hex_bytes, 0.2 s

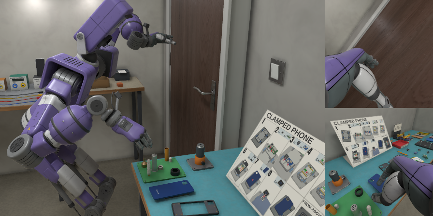R -61 500 983, 38 83 40, 73 0 -69, 11, tips 15 28 124, 15 65 125, 6 44 74, -10 40 66. L 51 217 1601, 97 22 14, 12 10 -99, 96, tips 15 12 123, 21 -106 124, 4 -106 125, -13 -107 122. Base. Camera 664, 0 35 94, 100 0 0

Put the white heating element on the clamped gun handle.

7B37E086381E7FD7D0E16800800800800800800800800800800800800800800800800800800000800800800800800800800800800800800800800800800
